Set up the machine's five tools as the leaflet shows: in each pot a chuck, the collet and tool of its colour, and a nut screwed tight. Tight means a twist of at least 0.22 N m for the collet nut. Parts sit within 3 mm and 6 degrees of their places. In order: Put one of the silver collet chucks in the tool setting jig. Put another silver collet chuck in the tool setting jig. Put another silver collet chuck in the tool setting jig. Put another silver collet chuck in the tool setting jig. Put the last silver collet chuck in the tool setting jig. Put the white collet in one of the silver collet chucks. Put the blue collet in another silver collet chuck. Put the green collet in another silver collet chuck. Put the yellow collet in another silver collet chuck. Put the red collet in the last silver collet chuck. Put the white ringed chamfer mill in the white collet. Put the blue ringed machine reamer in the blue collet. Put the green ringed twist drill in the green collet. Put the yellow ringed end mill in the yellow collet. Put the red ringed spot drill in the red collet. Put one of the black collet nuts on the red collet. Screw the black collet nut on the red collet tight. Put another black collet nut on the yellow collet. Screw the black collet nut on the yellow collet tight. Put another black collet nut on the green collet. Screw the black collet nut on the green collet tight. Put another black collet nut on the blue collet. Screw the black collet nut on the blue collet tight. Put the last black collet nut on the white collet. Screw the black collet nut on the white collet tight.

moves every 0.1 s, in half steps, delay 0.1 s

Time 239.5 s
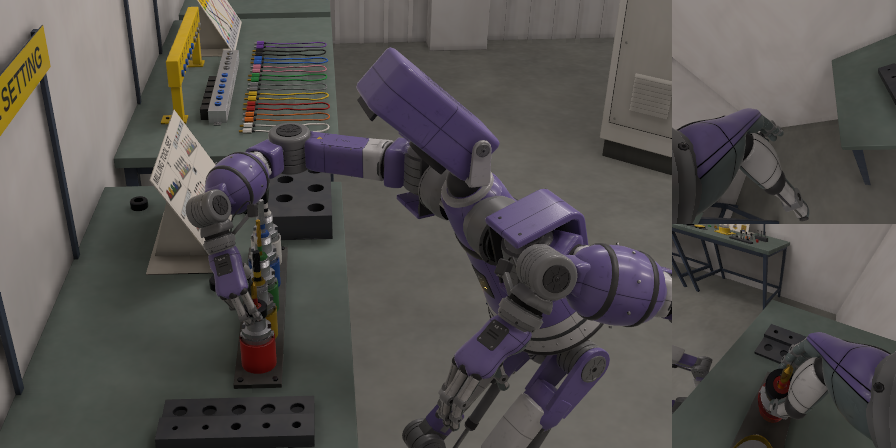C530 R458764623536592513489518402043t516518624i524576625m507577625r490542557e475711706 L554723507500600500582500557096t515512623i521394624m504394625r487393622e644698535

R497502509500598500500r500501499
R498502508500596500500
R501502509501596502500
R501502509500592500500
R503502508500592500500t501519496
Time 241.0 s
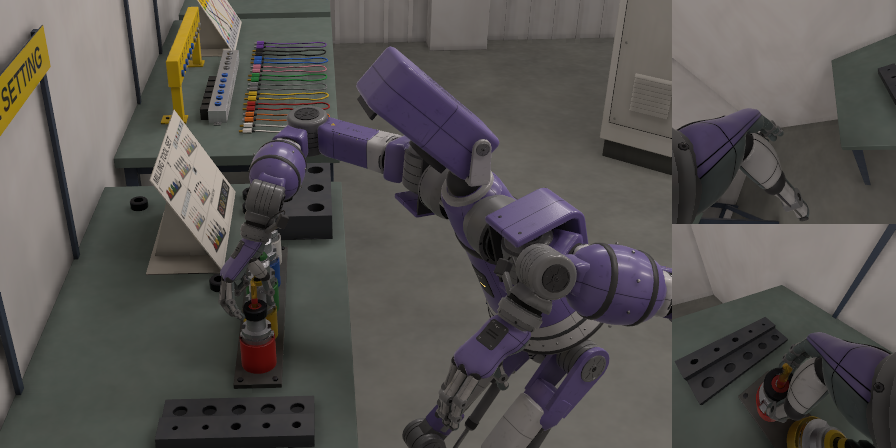C530 R458764624534593484422518440054t516512625i524580625m507582625r490543556e482710719 L554723507500600500582500557096t515512623i521394624m504394625r487393622e644698535

R497498492499408498500t499500500r500499505
R497500492499400498500r500499505e469508448
R500500493498396501500r500499506e464508430 Le501500502
R502498492498392501500m499500500
R505498492500390500500r500499504
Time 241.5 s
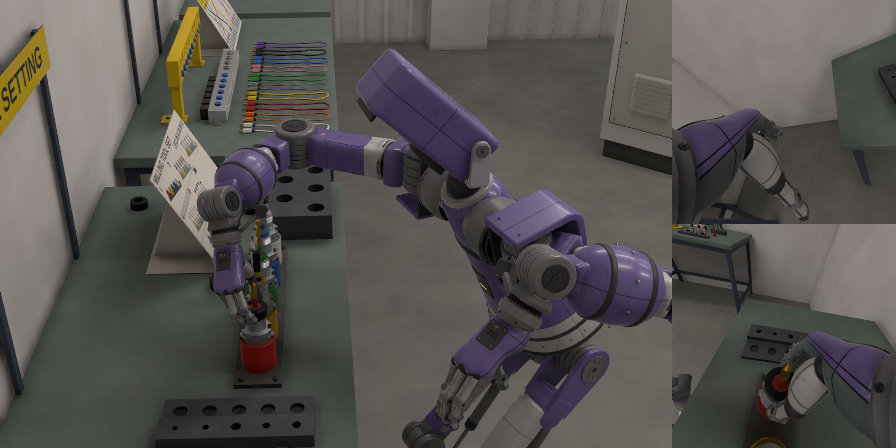C530 R457764623534593517501518402054t515512625i524581625m507582625r490541564e474712703 L554722507499600500582501557096t515512623i521394624m504394625r487393622e644698535

R507502493500386500500e468506392
R506500494500388500500t500505499i499495500m500495500e478498395
R507500496500390500500e485496400
R506502498501400502500t500505500i500495500m500495500e493496419
R504500500501422502500t499500500i501500500m500499500
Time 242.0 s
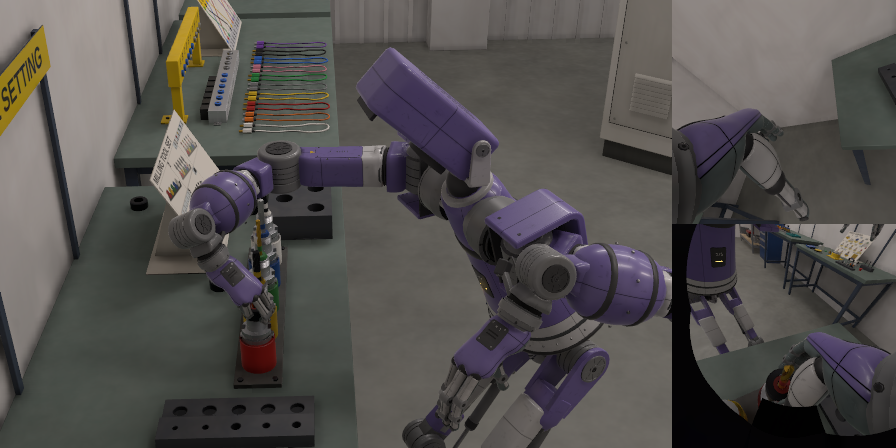C530 R458764623504593537584517448047t515516624i524577625m506578625r490540566e469713678 L554723507500600500582500557096t515512623i521394624m504394625r487393622e644698535

R504500502503450501500t500507500i500497500m500496499r500500499
Rt501515498i499494499m500493498r500500497
R498500501501496502500t501520496i499490498m500491497
Rr500500497
Rt501519496i499489499m500488498r500500497
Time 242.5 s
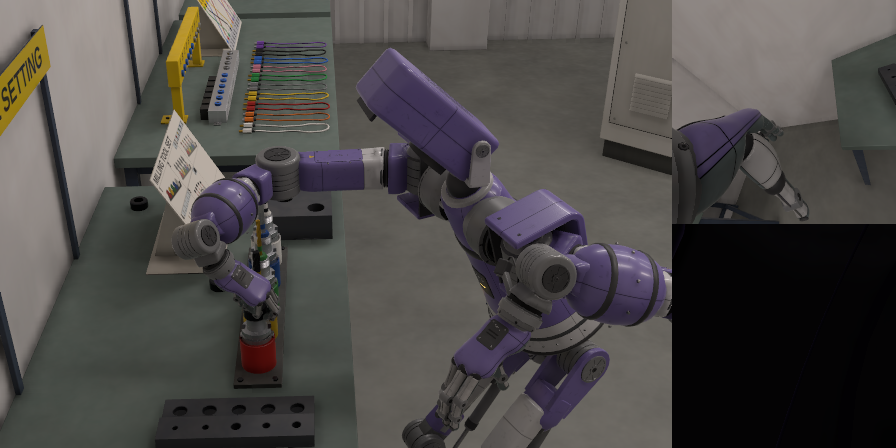C530 R458764623495593538593518468043t516519624i524576625m506578625r490540563e469713674 L554723507500600500582500557096t515512623i521394624m504394625r487393622e644698535

R500500500500510500500
R497502499500530500500r500500497
R496502500500554500500r500501497
R494502502501578502500e504500562
R492502503501592502500
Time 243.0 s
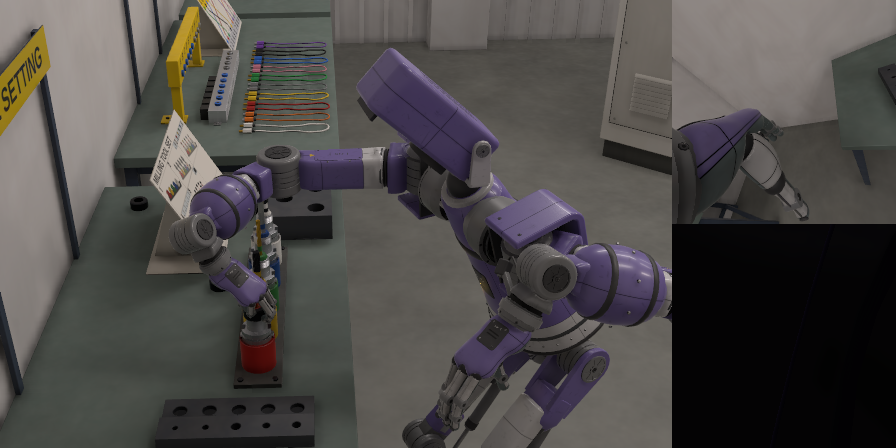C530 R458764623509592537575518437043t515518624i525576626m506577625r490541558e469714681 L554723507500600500582500557096t515512623i521394624m504394625r487393622e644698535

R492502505500600500500t502517497i498491499m500490498r500501498
R492502505500600500500i498491498e520496594
R493502507501600502500t502516497e527488597
R494502509501600502500i498491498m500491498r499501499e531488592
R497502509500600500500e534488583
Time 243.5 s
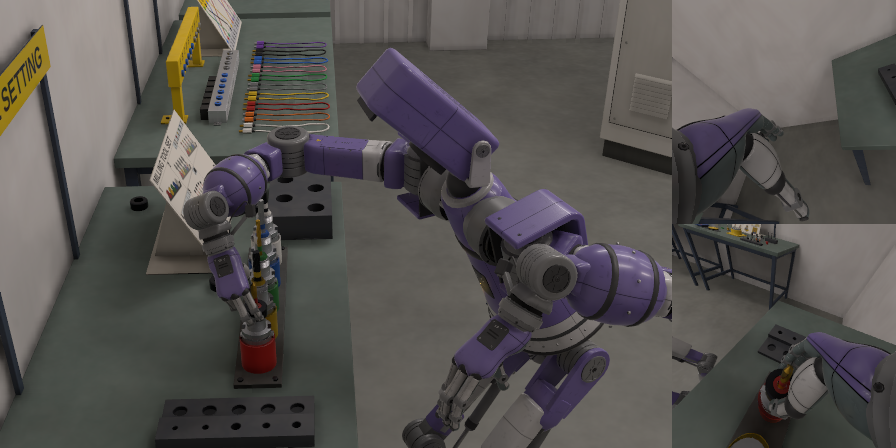C530 R458764623535592516496518402043t516518624i524576625m507577625r490542556e474712704 L554723507500600500582500557096t515512623i521394624m504394625r487393622e644699535

R497502509500600500500t501518496m499490497e537484576
R497502509501596502500t501520496i498490498m499489497
R499502510501594502500
R501502509500592500500m500490498
R501502509500592500500
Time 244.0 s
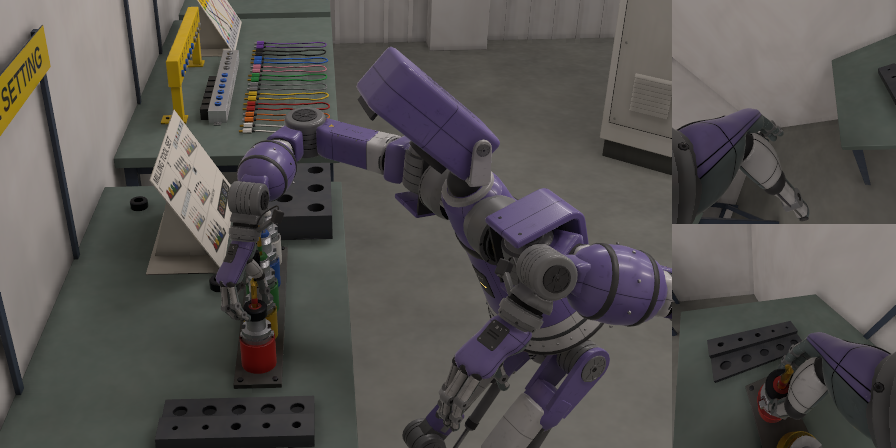C530 R458764623534593483422518440043t516518624i524576625m506577625r489543556e482709719 L554723507500600500582500557096t515512623i521394624m504394625r487393622e644698535

R503502508502592499500
R503500508502590499500t500514497i499493499m500493498e488492482
R502500506500572500500t500504500i500498500m500498500e484492472
R500500504501548502500t500499500i500501500m500501500
R498500501500504500500t500499500i500502500m500502500
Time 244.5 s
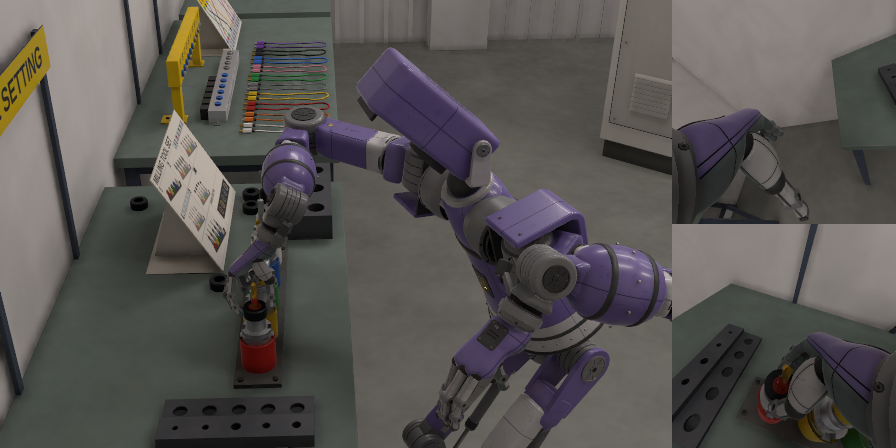C530 R458764624514593465402517504046t515515625i524576625m507577625r489543556e480708716 L554723507500600500582501557096t515512623i521394624m504394625r487393622e644698535

R498500497502460499500t501500500i500503500m500503500
R496500498502428499500t501499500i500503500m500503500
R496500498499412498500t500498500i500503500m500503500
R495500496499406498500t500497500e503496505
R496500493498408501500t499498500r500499503
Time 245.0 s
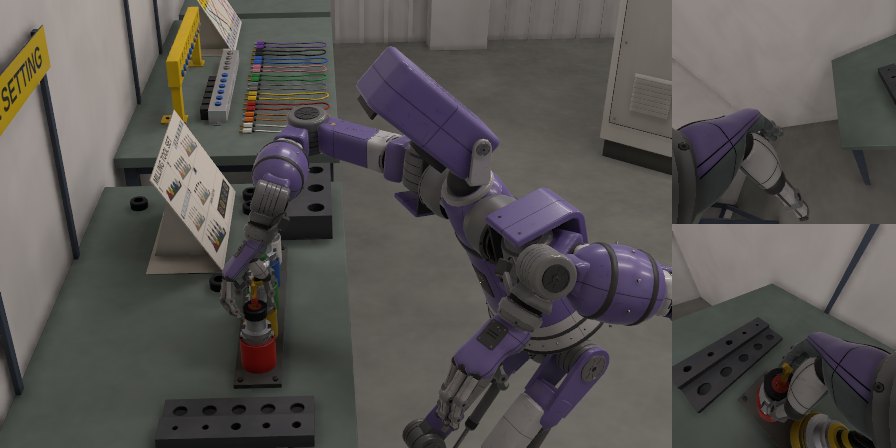C530 R458764624533593481417519447052t516513625i524580625m507581625r489543556e482709719 L554723507500600500582500557096t515512623i521394624m504394625r487393622e644698535

R497498492498408501500i500501500r500499505
R499498491499408498500r501499505
R500498493499404498500r501499505
R500500493497398499500r500499505e464512426
R502500492498390501500r500499504
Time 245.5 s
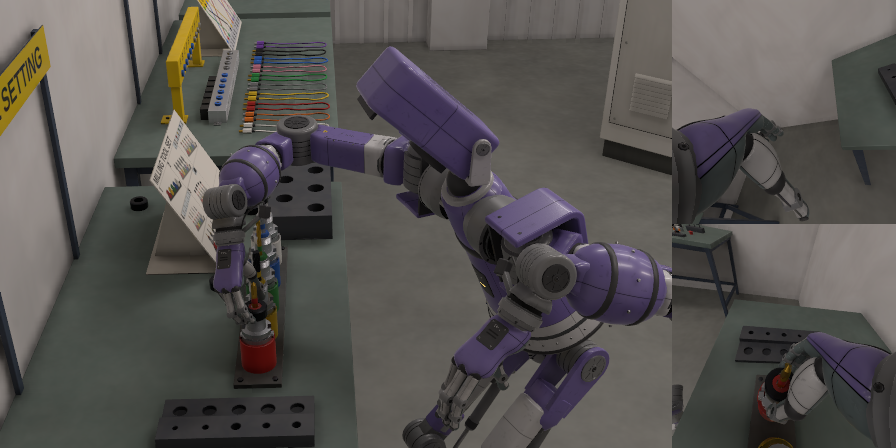C530 R457764624536592513489518402054t515512625i524581625m507581625r490541563e475711706 L554723507500600500582500557096t515512623i521394624m504394625r487393622e644698535

R505500492500386500500r500499503
R507500493500386500500t500502500i499498500m500498500e473504396
R507500496500386500500t500505500i499495500m500495500e482498398
R507498496501388502500e489494402
R506500498501406502500t500505500i500495500m499500500e495494422
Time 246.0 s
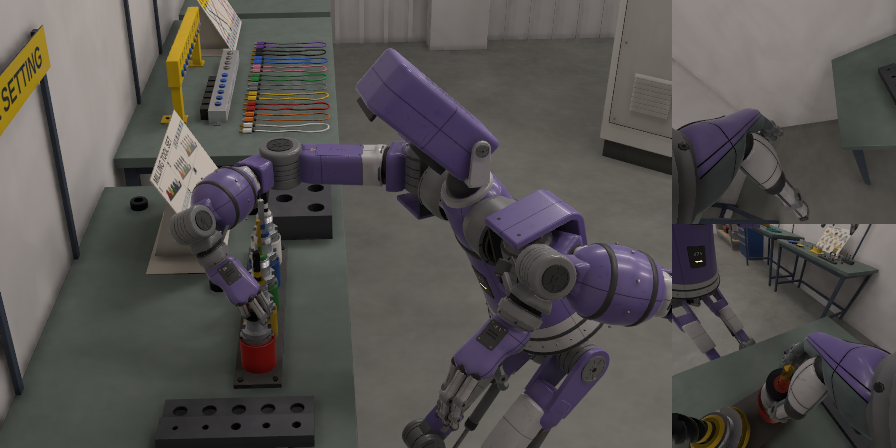C530 R458764623508593536578517440047t515515625i523578625m507578625r490540566e469713680 L554723507500600500582500557096t515512623i521394624m504394625r487393622e644698535

R503502501501434502500t500502500i500499500m500499500
R501502502501462502500t500509499i500497500m500495499r500500498
Rt500516497i499492499m500491498r500500497
Rt500519496i499490499m500490498
Rt500520496i499488498m500489498r500500497
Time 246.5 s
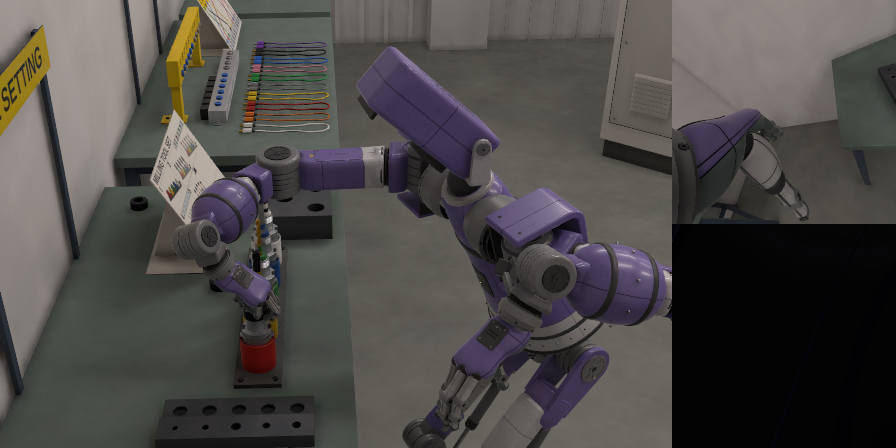C530 R458764623495593537593518468044t516518624i523577625m506578625r490540563e469712673 L554723507500600500582500557096t515512623i521394624m504394625r487393622e644698535

R500500500500502500500r500500497
R498500501500518500500t501519496
R496502500500540500500t501520496r500500497
R494502502500566500500
R492502503501586502500t502520496m499489497r500501497e504500569
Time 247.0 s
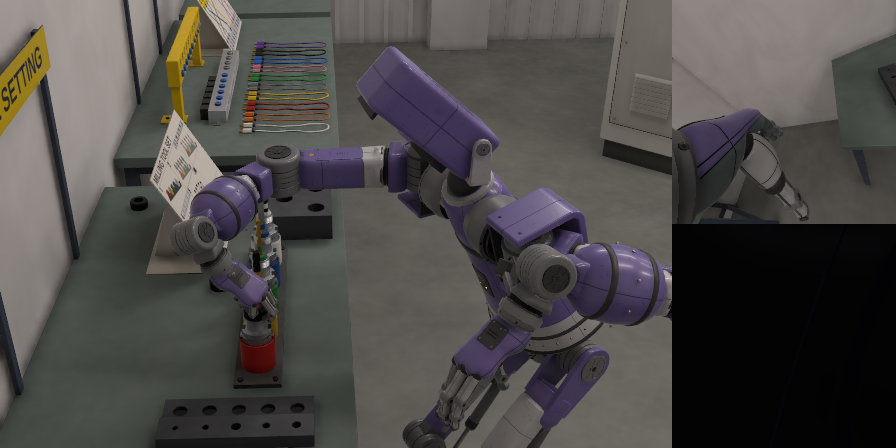C530 R458764623506593537581517444043t515518624i524576625m507577625r490540559e469713679 L554723507500600500582500557096t515512623i521394624m504394625r487393622e644698535

R492502503501596502500e509496584
R493500504500596500500e514496588
R493500507500600500500t503520496r500501499e522494593
R493502507500602500500e528492591
R494502509500598500500e533488588
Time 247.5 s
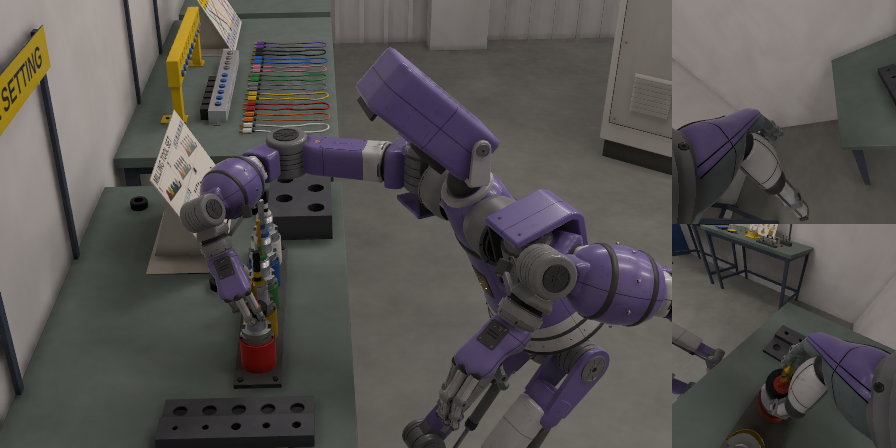C530 R458764623533592519506518402043t516518624i524576625m506577625r490542557e473712702 L554722507499600500582501557096t515512623i521394624m504394625r487393622e644698535

R497500509500598500500r500501499
R497500509501598502500
R498500508501596502500
R501500509500592500500
R501500509500592500500
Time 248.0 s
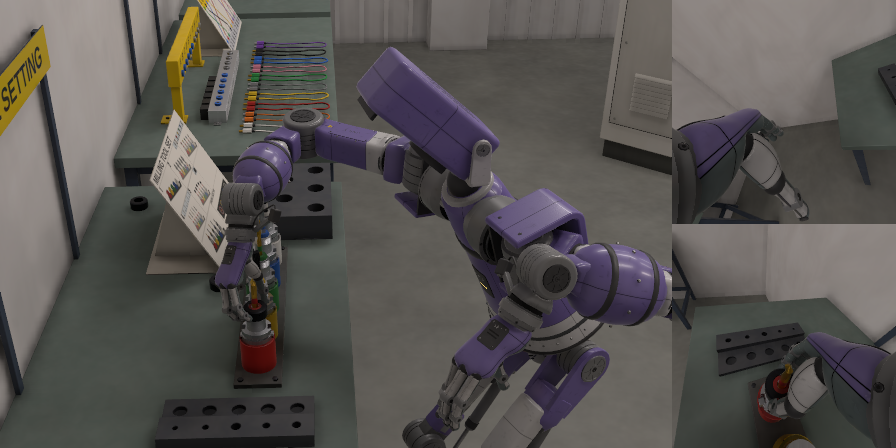C530 R458764623536592486428518433043t516518625i524576625m506577625r490543556e481709718 L554723507500600500582500557096t515512623i521394624m504394625r487393622e644698535

R503502508500592500500
R503500508501598502500t500519496m500490498
R503500505500584500500t500509498i499495499m500495499
R502500503500564500500t499500500i500501500m500501500
R499500503502526499500t500499500
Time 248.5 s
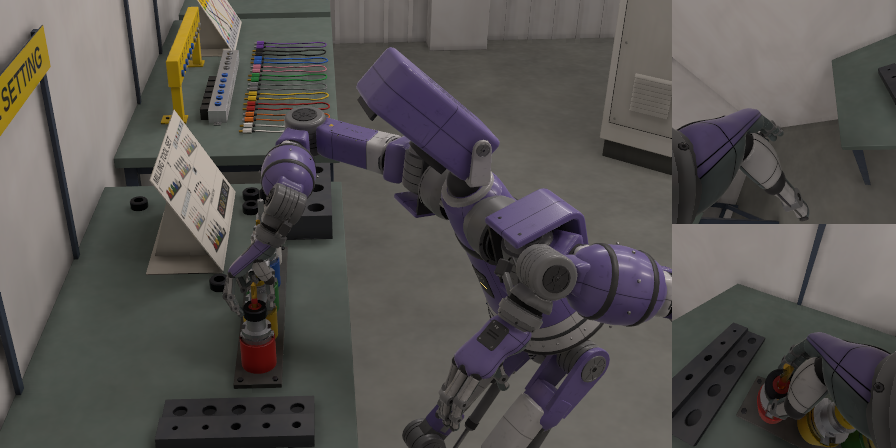C530 R458764624515592465401517501045t516516624i524576625m506577625r490543556e480709716 L554723507500600500582500557096t515512623i521394624m504394625r487393622e644698535

R497500499502482499500t500499500i500502500m500502500
R496500498501442497500t501499500i500503500m500503500
R496500498501418497500t500498500i500504500m500504500
R495498496500408500500t500498500m500502500
R496498493498406501500t499498500r500499503
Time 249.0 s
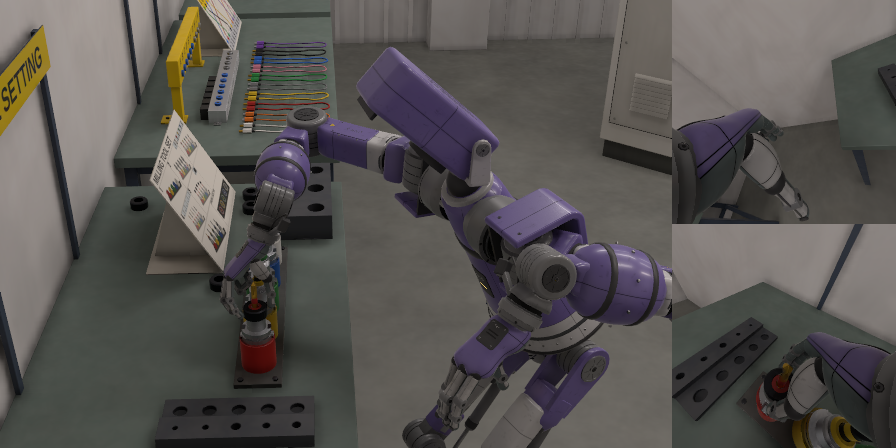C530 R458764624531593479413519455052t517513625i524580625m506581625r490543556e482710719 L554723507500600500582500557096t515512623i521394624m504394625r487393622e644698535

R496498493497408499500r500498506
R497500492497406499500r500497507e478504466
R499500491497402499500t499500500r500499506e469506444
R500498493500396500500m500501500r500500504e463512428
R502500492500394500500
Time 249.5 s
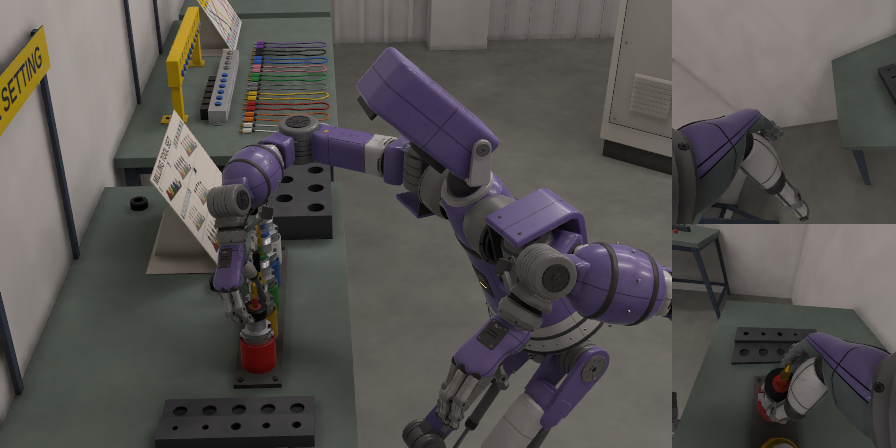C530 R457764623537593510482518403054t515512625i524581625m506581625r490540564e476712708 L554723507500600500582501557096t515512623i521394624m504394625r487393622e644698535

R505502492500390500500r500500502
R506498494500388500500e471502395
R507500496500388500500t500505500i500495500m500495500e479496397
R507500496500390500500e487496402
R506500498501402502500t500505500i500495500e492496417
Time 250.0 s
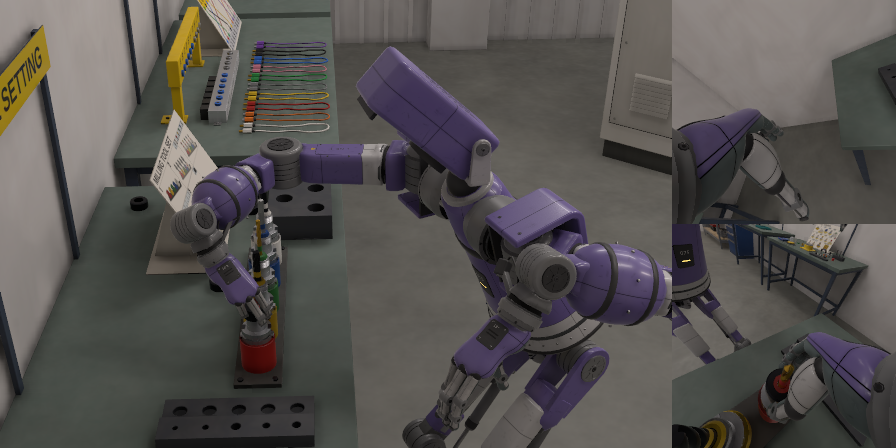C530 R458764623511593536573517434048t515515625i524578625m506579625r490540566e469714682 L554723507500600500582500557096t515512623i521394624m504394625r487393622e644698535

R504498500501422502500t500500499i499500500m500500501
R501500502501450502500t500507499i499497500m500497500r500500499
R500500500500478500500t500515497i499493499m500493498r500500497
Rt501520496i499490498m500490497
Rr500500497
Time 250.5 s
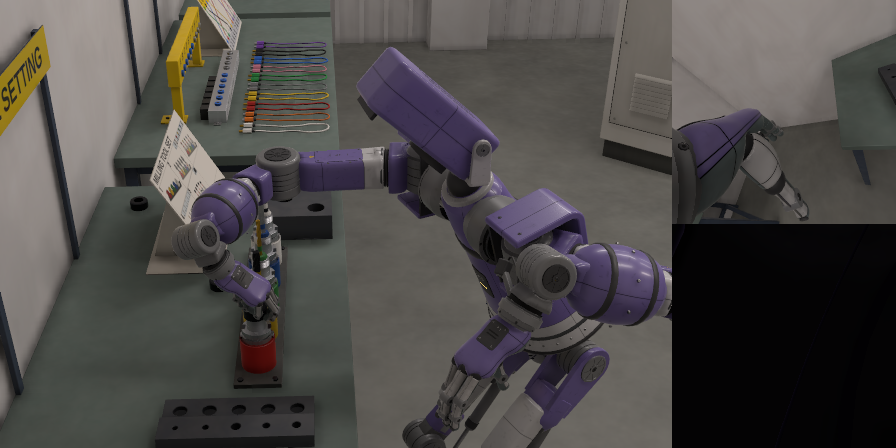C530 R458764623496593537593517468044t515518624i523577625m506578625r490540563e469713673 L554723507500600500582500557096t515512623i521394624m504394625r487393622e644698535

Rt501519496i499488498m500489497r500500497
R498500501501510502500
R498502501501530502500r500500497
R496502500500554500500i499489499r500501497
R494502502500580500500e502500558
R493502504500594500500m499490498r500501497
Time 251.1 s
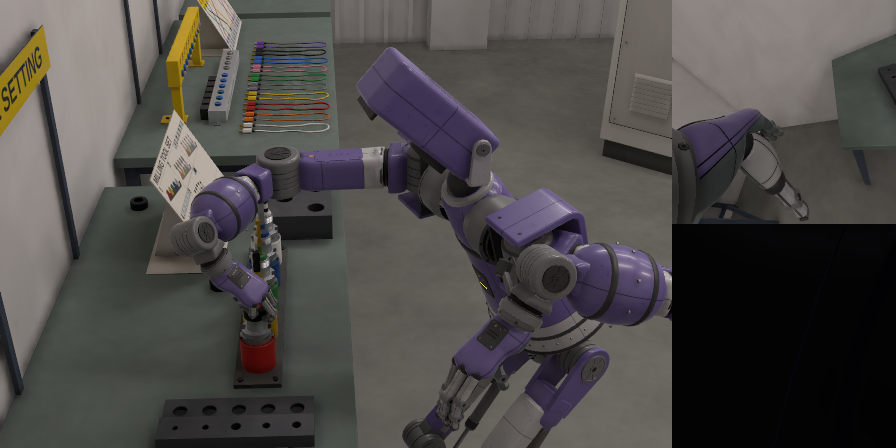C530 R458764623506593537580517443044t515518624i524576625m507577625r490541559e469714681 L554723507500600500582500557096t515512623i521394624m504394625r487393622e644698535

R492502505500598500500
R493502507500598500500e518496591
R494502506501600502500r500501499e525488594
R495502508501600502500e532488594
R495502508500598500500e534490583
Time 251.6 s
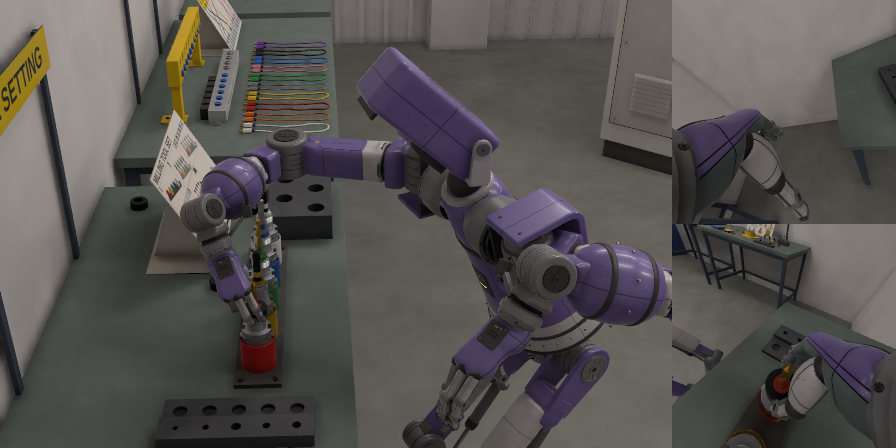C530 R458764623533592519505518402044t515518624i524576626m506577625r490542556e474712704 L554723507500600500582500557096t515512623i521394624m504394625r487393622e644698535

R497502509500598500500e536486574
R498502508501594502500e534484564
R499502510501594502500
R501502509500592500500
R503502508500592500500
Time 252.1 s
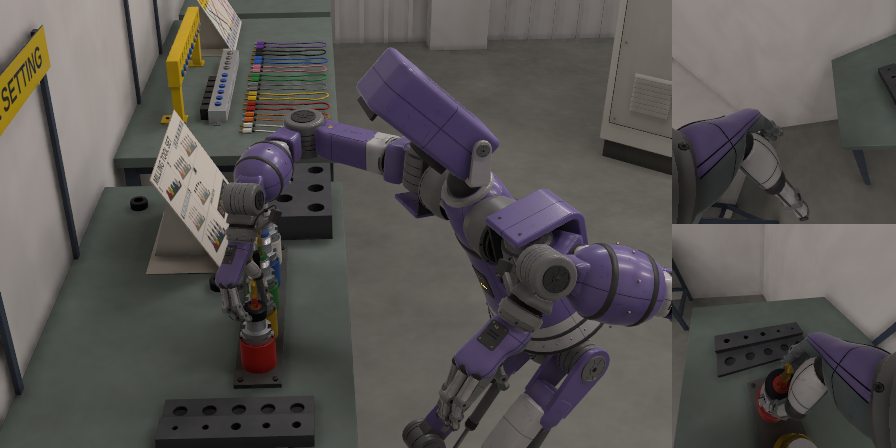C530 R458764624535593486428518433044t515517624i524576626m506577625r490543556e482709719 L554723507500600500582500557096t515512623i521394624m504394625r487393622e644698535

R503502508500594500500
R503502505502588499500t501514498i499493499m500493499e487492480
R502500503500576500500t500504500i500498500m500498500
R501500502500548500500t499500500i500501500m500501500
R498500501502504499500t500499500i500502500m500502500
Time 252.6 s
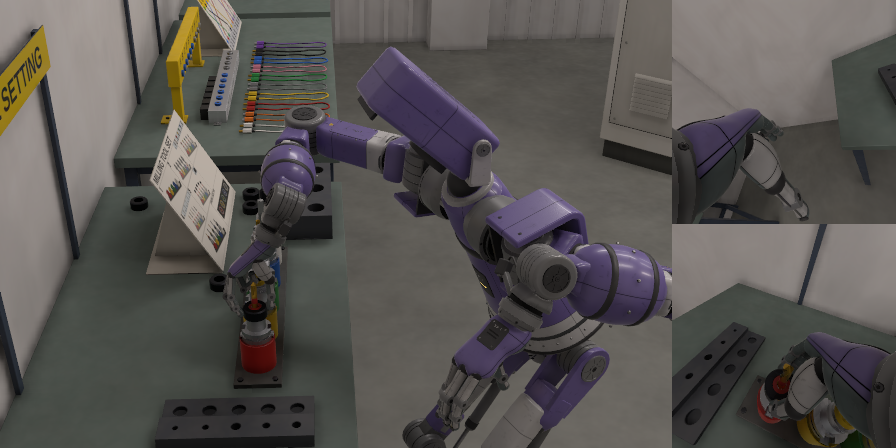C530 R458764624515592465401517501045t515516624i525576626m506577625r490543556e480709716 L554723507500600500582500557096t515512623i521394624m504394625r487393622e644698535

R497500499502460499500i500503500m500503500
R496500498499430498500t500499500i500503500m500503500
R495500496499412498500t500498500i500503500m500503500e513496520
R496500493500408500500i500503500r500499502
R496498493498410501500i499502500r500499505
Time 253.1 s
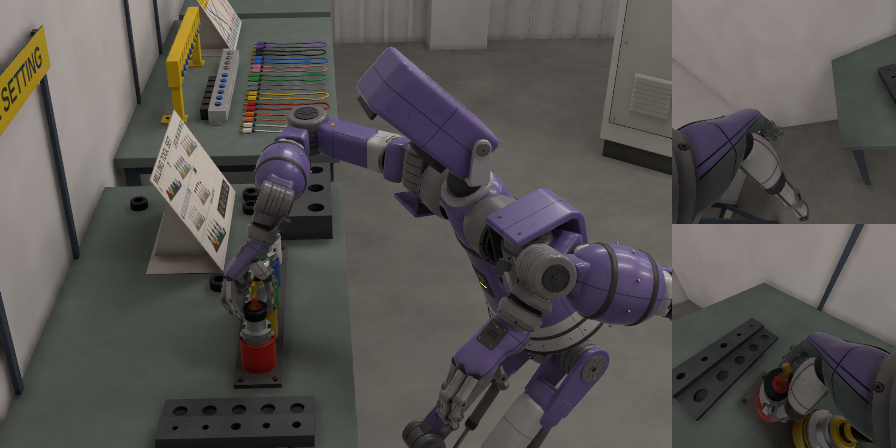C530 R458765624531593478413518454052t515513624i525580626m506581625r490543556e482708719 L554723507500600500582500557096t515512623i521394624m504394625r487393622e644698535

R497498492497408499500r500499505
R497498492499406498500r500499506
R500500493500402500500r500499505
R502500492498396501500r500499504e465510427
R503500493499392498500
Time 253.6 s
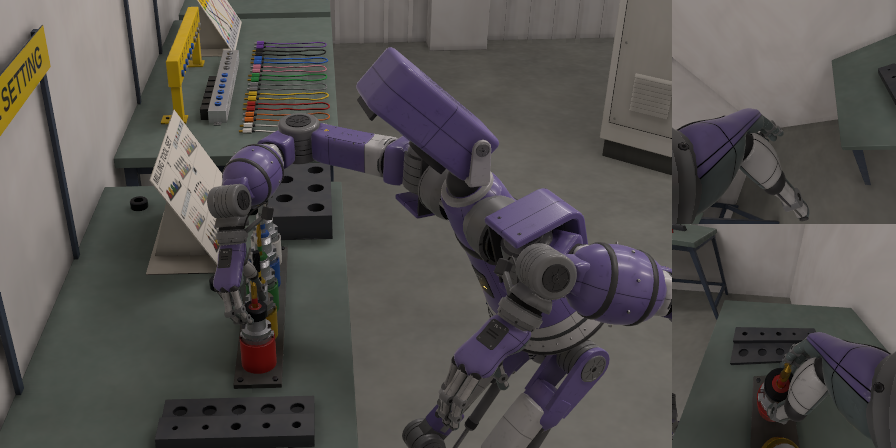C530 R457764623537593509479518404054t515513624i524581626m506581625r490540564e475712706 L554723507500600500582500557096t515512623i521394624m504394625r487393622e644698535

R503500493500388500500r500500501
R506500494500388500500t500502500i500498500m500498500e474504398
R507500496500388500500i500499500m500499500e482496398
R507500496500388500500t500508499i500496499m500496499r500500499e489496402
R506500498501408502500t501516498i500493499m500493499r500500497e496496427
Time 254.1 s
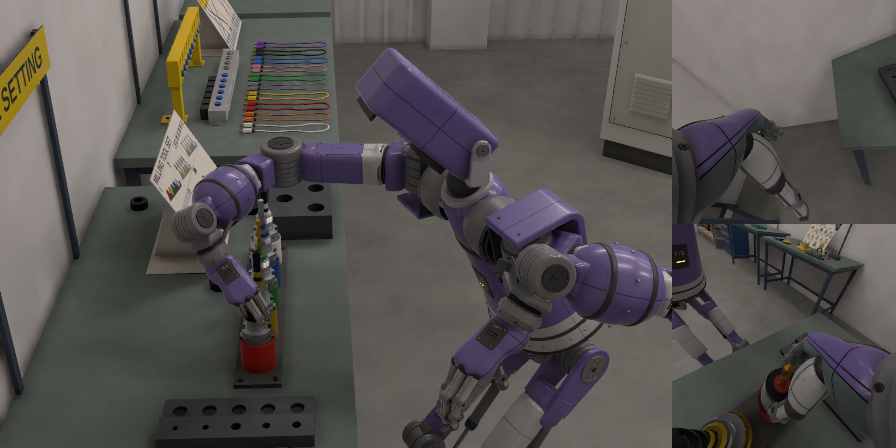C530 R458764623512593535571517432051t515514624i524580626m506580625r490540566e469713680 L554723507500600500582500557096t515512623i521394624m504394625r487393622e644698535

R504500500501430502500t501521497i499490499m500490498
R503500501501462502500r500500497
Rt501520496i499490499m500490498r500500497
Rt500516497i500492499m500492499
Rt500512498i500495499m500494499r500500497
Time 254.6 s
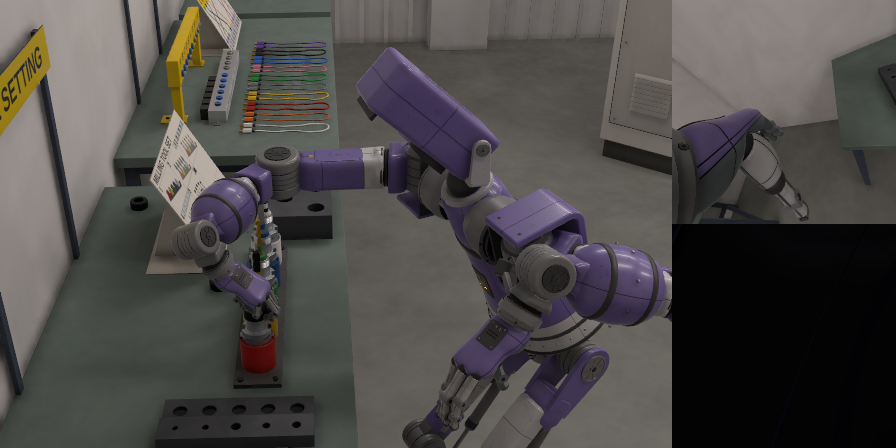C530 R458764623496593537593517468044t516518624i523576625m506577625r490540561e469712673 L554723507500600500582500557096t515512623i521394624m504394625r487393622e644698535

R500500500501502502500t500507499i500497500m500496500r500501497
R498502501501514502500t500505499i500498500m500497500
R497502502501532502500t500504500i500499500m500498500r500501499
R497502502500554500500r500501501
R494502502500572500500i499499500e504500557
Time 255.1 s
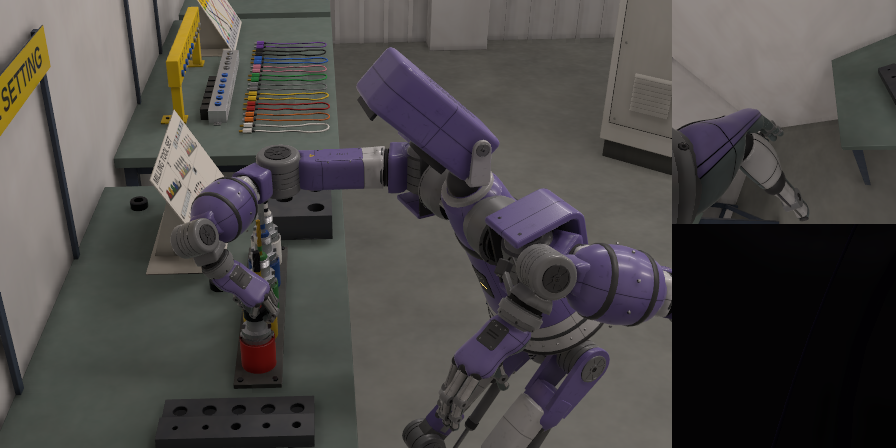C530 R458764623501593538587518454046t514517624i524577625m506578625r490541558e469713678 L554723507500600500582500557096t515512623i521394624m504394625r487393622e644698535

R492502503500582500500t502507499i499498500m500496499r500500501
R493502504500582500500t502508499i499497500
R494502506500580500500t501507499r500500499e515496578
R494500506500584500500e519492581
R496500505500582500500e523492576
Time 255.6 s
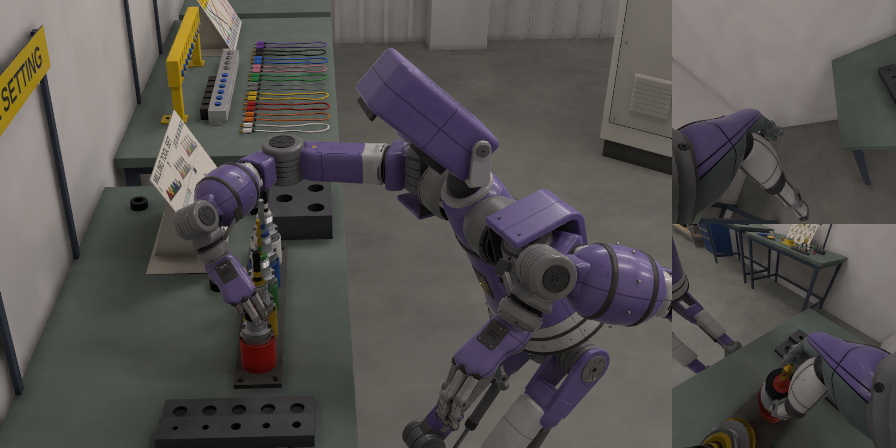C530 R457764623526592527534518407045t514517624i524577626m507579625r490542559e472712696 L554723507500600500582500557096t515512623i521394624m504394625r487393622e644698535

R497502507500582500500
R497502507500584500500t503507499
R500502507501582502500t504509499i499495499m500494499
R500500507499582503500t505523495i499488497m499488497r500500501
R502500506498582501500t508537488i498480495m499481494e528482551
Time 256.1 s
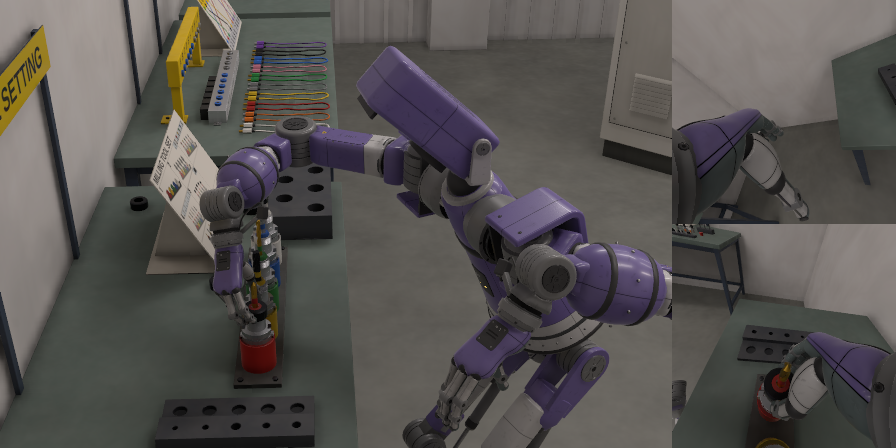C530 R457765624538592502461518410045t513518624i524577625m507578625r490542558e479710714 L553723507500600500582500557096t515512623i521394624m504394625r487393622e644698535

R502500506500582500500t508544483i497477494m499479493r500500499
R503498505500582500500t509544483i497476494m500479493r500501498
R502500503500570500500m500478493
R499500503500552500500t513543483i496476494r500501498
R498500501500530500500t515543483m498477492
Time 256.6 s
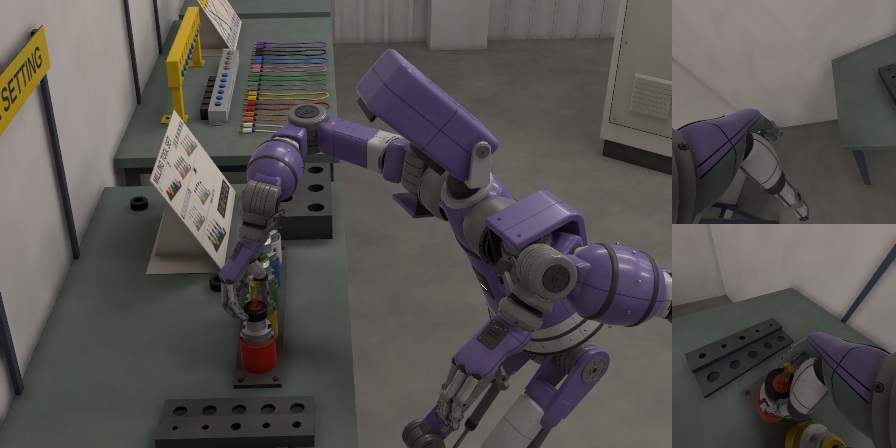C530 R458764624531593478413518453040t508521623i526575625m507577625r490543557e482708720 L554723507500600500582500557096t515512623i521394624m504394625r487393622e644699535

hold
Rt518543482
R501502497t519544482m500480493
Rt516536488i496482495m500484495
Rt506515498i498493499m500494499
Rt499500500i500501500m499500500
Rt499499500m500501500
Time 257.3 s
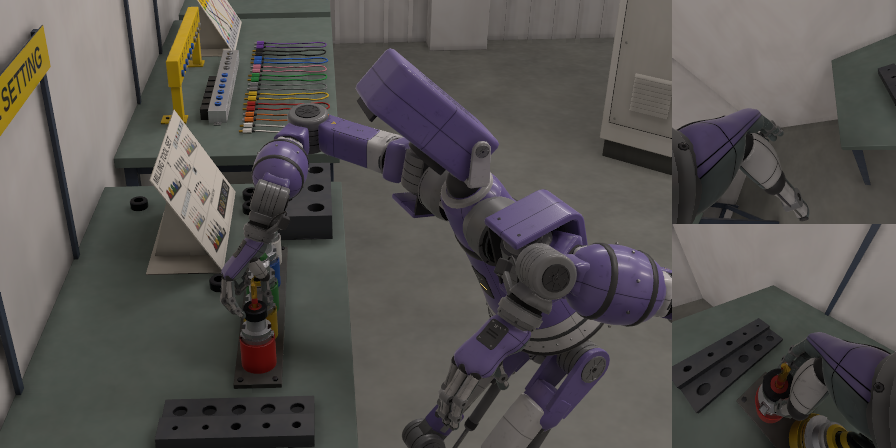C530 R457764624528593475410517461040t508519624i525575625m505575625r490543556e483708720 L554723507500600500582500557096t515512623i521394624m504394625r487393622e644699535

Rt500499500i500502500m500502500
Rt501499500i500502500m500503500
Rt502495500i500505500m500506500r500499501
Rt506490500i500507500m501510500r500498505
Rt507493500i499504500m501507500r500499505
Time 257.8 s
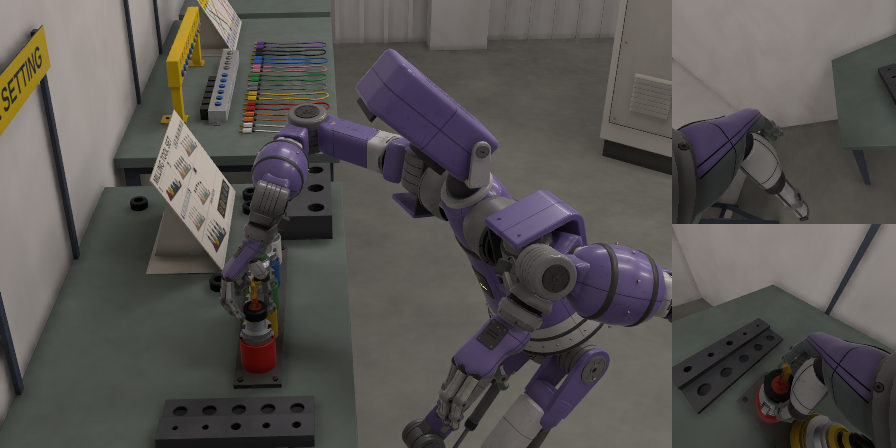C530 R458764624529593475410518461050t507515624i525580625m505580625r490543556e482708719 L554723507500600500582500557096t515512623i521394624m504394625r487393622e644699535

Rt506497500m501502500r500499505
Rt503501500m500497500r500499505
Rr500499505
R500498500t501502501
R500490500500490500500
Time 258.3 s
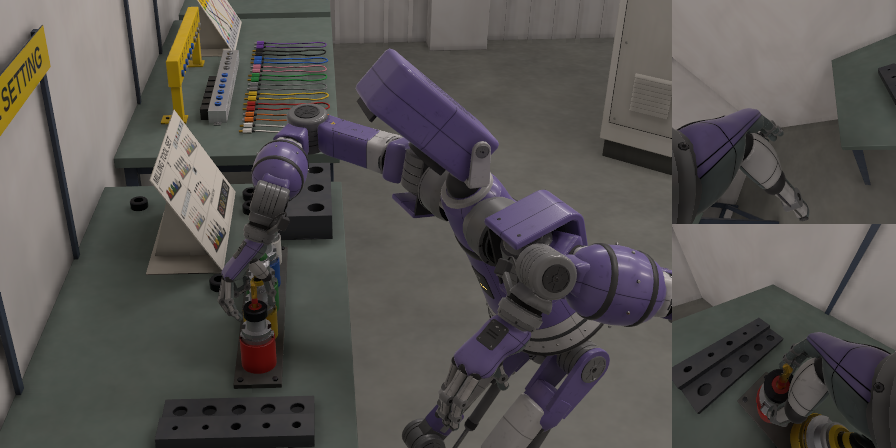C530 R458764624529593475410518461057t514510624i524583625m506583625r490540565e482708719 L554723507500600500582500557096t515512623i521394624m504394625r487393622e644699535

R499480498500476500500
R499470498500460500500
R498462497500448500500e497482495
R498458497500442500500
R498456497500442500500
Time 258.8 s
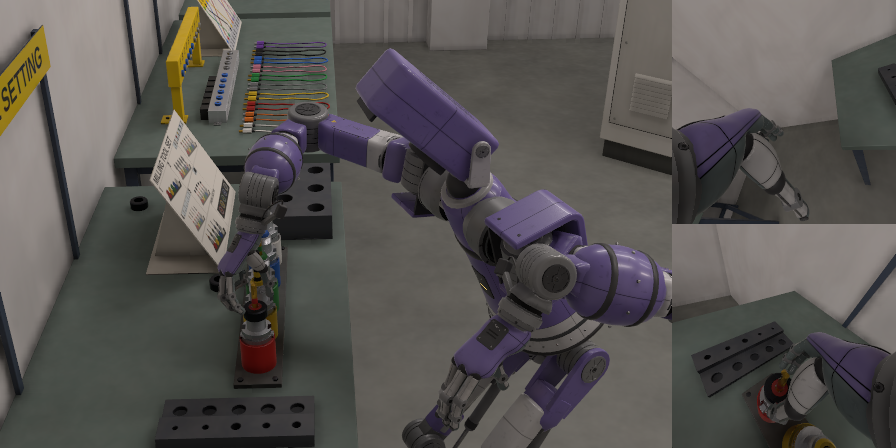C530 R457757624535593486426518435055t515512625i524583625m506582625r490541566e482705718 L554722507500600500582501557096t515512623i521394624m504394625r487393622e644698535

R501456497500440500500
R501454497499440498500t500501500i500498500m500498501
R500454496499442498500t500504500i500495500m500495501
R500450496500448500500
R501430497500466500500t500504500i500496500e489472469
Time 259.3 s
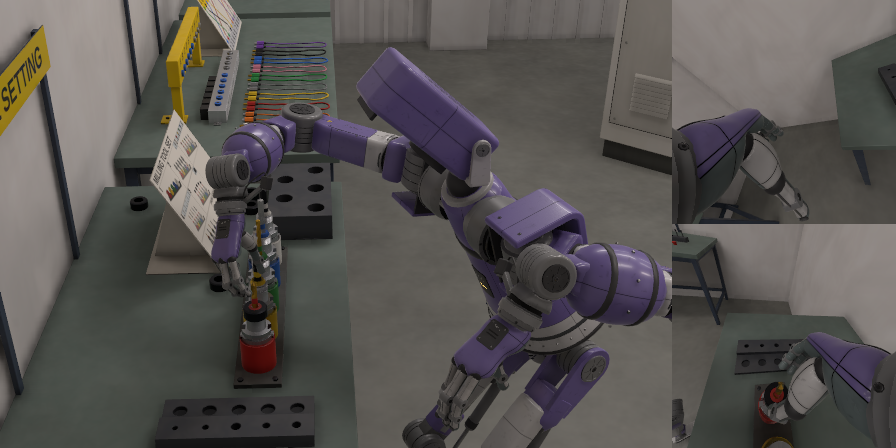C530 R457746624538592503466518408052t515513625i524581625m506580626r490541566e478704712 L554723507500600500582500557096t515512623i521394624m504394625r487393622e644698535

R500414500t501509499i499495500m500495499
R501424502t500501500i500499500m501499500
R500448500
R500476500m500502500
R500492500t500499500i500501500
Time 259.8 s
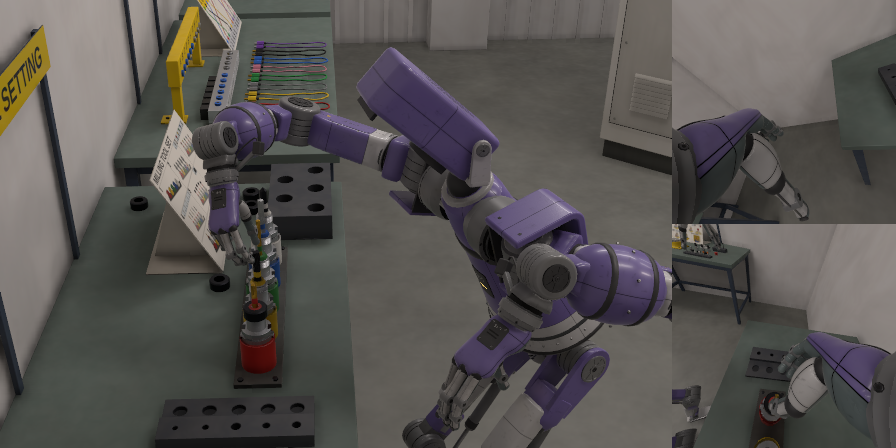C530 R457728624537593509480517404044t515517625i524576625m507576626r490541566e477697706 L554723507500600500582500557096t515512623i521394624m504394625r487393622e644698535

hold
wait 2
B499498501
B498495503
B496492505
B495488507
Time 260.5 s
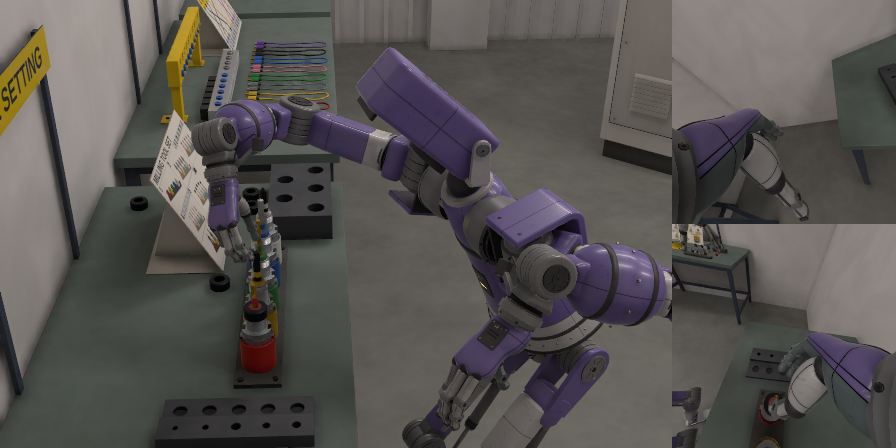C530 R458727624537592509480518404045t515517625i524577625m506577625r490541566e476697707 L554723508500600500582500557096t515512623i521394624m504394625r487393622e645698538

B494484509
B493481512
B491478514
B490475516
B489473517
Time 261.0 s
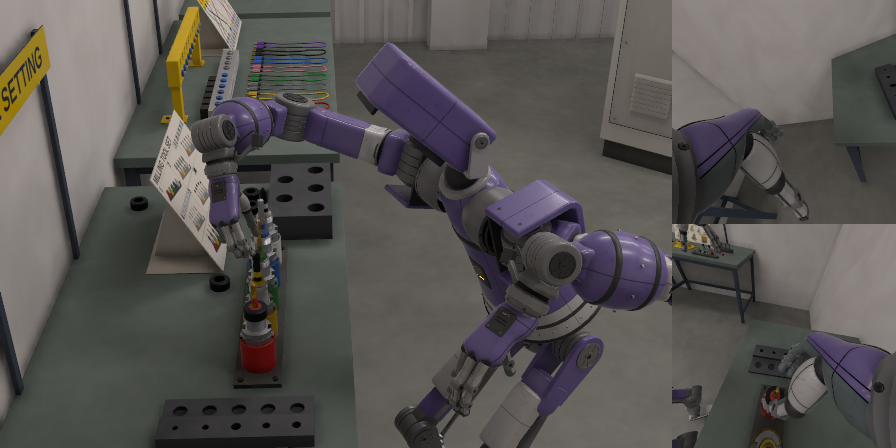C530 R458727629537592511484518403045t515517625i524577625m506577625r490541566e472697714 L559723518500600500579500561096t515512623i521394624m504394625r487393622e648698552

B488470519
B487467520
B486466521
B486464522
B486463523
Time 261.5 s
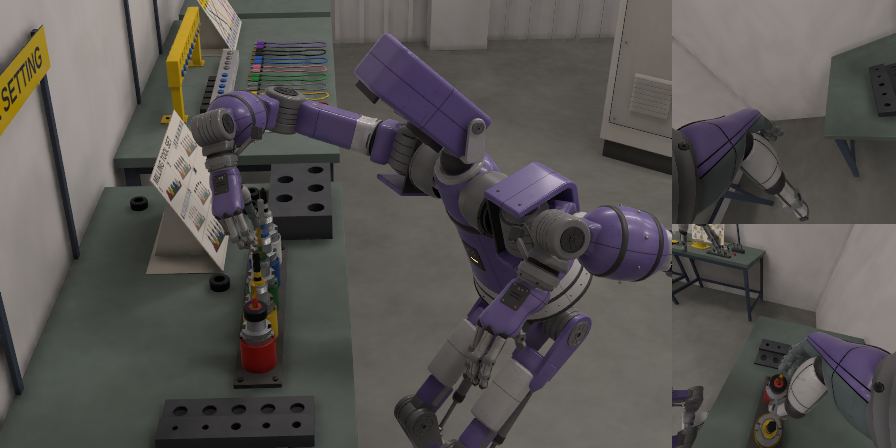C530 R457727639536592514491518402045t515517625i524577625m506577625r490541566e466697724 L567723535500600500575500566096t515512623i521394624m504394625r487393622e653698576

B485461524
B485461524
B485461524
B485461524
B485461524
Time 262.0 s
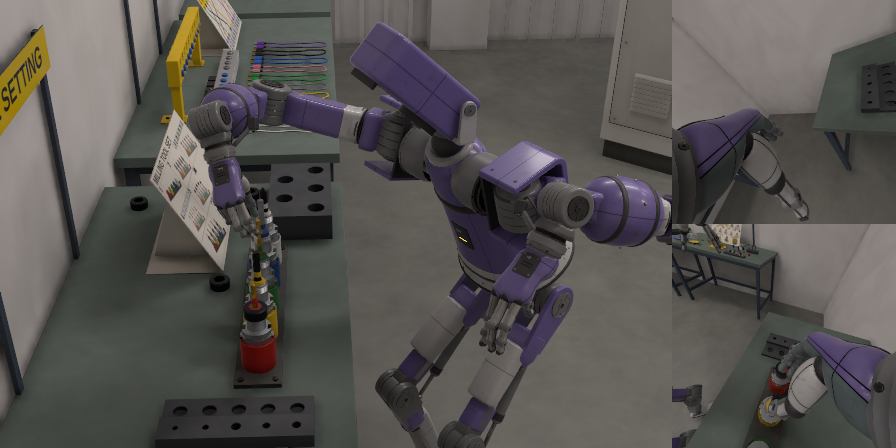C530 R456727650534592517500518402045t515517625i524577625m506577625r490541566e456697735 L574723556500600500568500573096t515512623i521394624m504394625r487393622e657698605

B485461524
B485462524
B485463523
B486465522
B487467520
